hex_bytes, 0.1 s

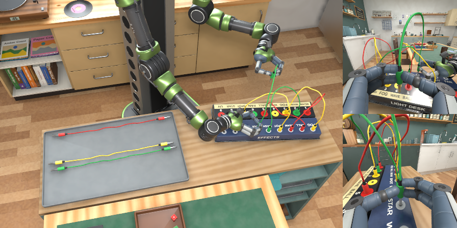R 373 1175 800, 99 14 -8, -7 -8 -99, 4, tips 0 -9 125, 12 11 130, -12 12 130. L 431 1073 982, 21 10 -97, -98 9 -20, 4, tips 0 10 126, 12 -11 130, -12 -11 130. Base. Camera 1269, 0 81 59, 100 0 0

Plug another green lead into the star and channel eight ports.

800800800800800800FFF800800800800800800800800800800800800800800800FFF800800800800800800800800800800800800
